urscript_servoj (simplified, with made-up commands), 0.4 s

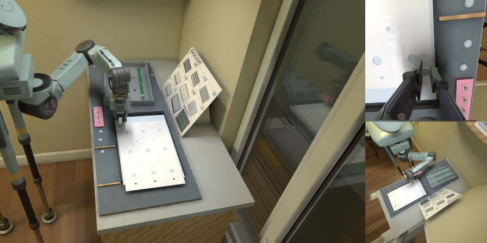R joints -56 102 67 131 -114 -98 18, 546 -73 68, 0 -1 -100, -99 13 0, 14. Torso joints 618. Base. Camera 396 -1060 913, 32 71 -63, 94 -31 13
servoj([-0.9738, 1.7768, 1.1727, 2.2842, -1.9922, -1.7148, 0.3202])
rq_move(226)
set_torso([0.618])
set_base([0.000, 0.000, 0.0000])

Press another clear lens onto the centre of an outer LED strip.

servoj([-1.1954, 1.8060, 1.2146, 2.1779, -1.9697, -1.7126, 0.6504])
rq_move(240)
